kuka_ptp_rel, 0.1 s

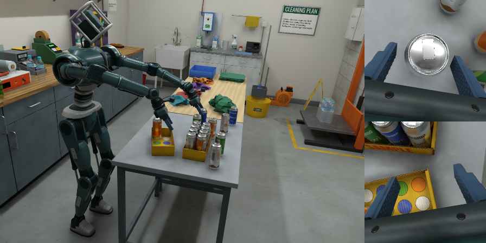R joints 102 29 -122 78 -92 39 31, 647 -156 1018, 49 17 -85, 37 -93 3, 80. L joints 75 31 -89 46 -114 44 34, 722 331 945, 58 8 -81, 14 -99 0, 79. Torso joints 486. Base. Camera 1101 -1555 1659, -25 89 -39, 95 29 7

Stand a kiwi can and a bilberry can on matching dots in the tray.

L: PTP_REL {A1 -0.12, A2 -0.11, A3 -0.01, A4 -0.19, A5 0.06, A6 -0.08, A7 -0.15}
L: GRIP(39.5)
